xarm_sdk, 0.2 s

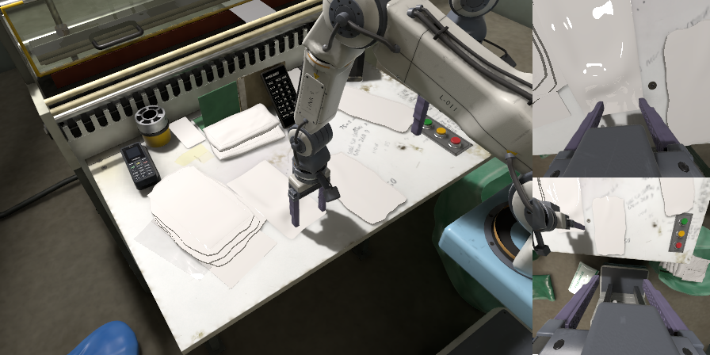R 554 66 264, 0 0 -100, 0 -100 0, 80. L 663 273 13, 0 0 -100, 0 -100 0, 64. Camera 193 632 798, 59 -32 -74, -54 -84 -6
right.set_servo_cartesian([554.1, 66.5, 264.4, 180.0, 0.0, 0.0])
right.set_gripper_position(850)
left.set_servo_cartesian([663.0, 272.7, 13.3, -180.0, 0.0, 0.2])
left.set_gripper_position(685)

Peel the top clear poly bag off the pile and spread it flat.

right.set_servo_cartesian([554.2, 66.5, 264.5, 180.0, 0.0, 0.0])
left.set_servo_cartesian([661.3, 262.9, 12.1, -180.2, 0.1, 0.2])
left.set_gripper_position(688)
